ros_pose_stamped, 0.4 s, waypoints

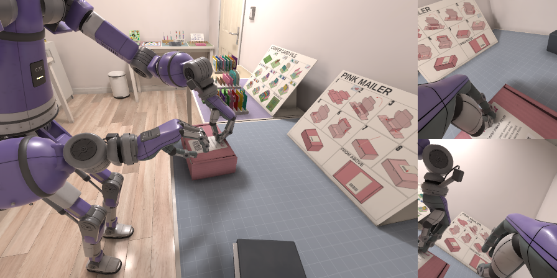R 528 -209 933, 73 25 -63, 60 20 77, 20, tips 15 29 124, 21 64 126, 4 64 126, -12 64 121. L 589 -56 861, -15 -24 -96, -98 16 11, 0, tips 14 -45 121, 23 -52 126, 4 -47 123, -12 -47 119. Base. Camera 551 -580 1214, 1 83 -56, 100 1 3
right_pose: {position: {x: 0.5277, y: -0.2085, z: 0.9333}, orientation: {x: 0.528, y: 0.734, z: 0.350, w: 0.246}}
right_gripper: {position: 0.0200}
right_thumb: {thumb_x: 0.0147, thumb_y: 0.0292, thumb_z: 0.1243}
right_index: {index_x: 0.0211, index_y: 0.0640, index_z: 0.1255}
right_middle: {middle_x: 0.0036, middle_y: 0.0643, middle_z: 0.1257}
right_ring: {ring_x: -0.0120, ring_y: 0.0644, ring_z: 0.1214}
left_pose: {position: {x: 0.5891, y: -0.0562, z: 0.8608}, orientation: {x: 0.646, y: -0.749, z: 0.043, w: 0.137}}
left_gripper: {position: 0.0000}
left_thumb: {thumb_x: 0.0144, thumb_y: -0.0453, thumb_z: 0.1214}
left_index: {index_x: 0.0226, index_y: -0.0516, index_z: 0.1258}
left_middle: {middle_x: 0.0036, middle_y: -0.0470, middle_z: 0.1234}
left_ring: {ring_x: -0.0118, ring_y: -0.0467, ring_z: 0.1193}
base: {forward: 0.0000, left: 0.0000, turn_left: 0.000}

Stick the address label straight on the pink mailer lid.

right_pose: {position: {x: 0.5575, y: -0.2348, z: 0.9436}, orientation: {x: 0.539, y: 0.749, z: 0.316, w: 0.219}}
right_thumb: {thumb_x: 0.0148, thumb_y: 0.0291, thumb_z: 0.1243}
right_index: {index_x: 0.0211, index_y: 0.0641, index_z: 0.1255}
right_ring: {ring_x: -0.0120, ring_y: 0.0645, ring_z: 0.1213}
left_pose: {position: {x: 0.5420, y: -0.0716, z: 0.8714}, orientation: {x: 0.647, y: -0.748, z: 0.041, w: 0.140}}
left_thumb: {thumb_x: 0.0143, thumb_y: -0.0434, thumb_z: 0.1227}
left_index: {index_x: 0.0220, index_y: -0.0499, index_z: 0.1254}
left_middle: {middle_x: 0.0034, middle_y: -0.0503, middle_z: 0.1249}
left_ring: {ring_x: -0.0126, ring_y: -0.0512, ring_z: 0.1217}
base: {forward: -0.0006, left: 0.0003, turn_left: 0.000}
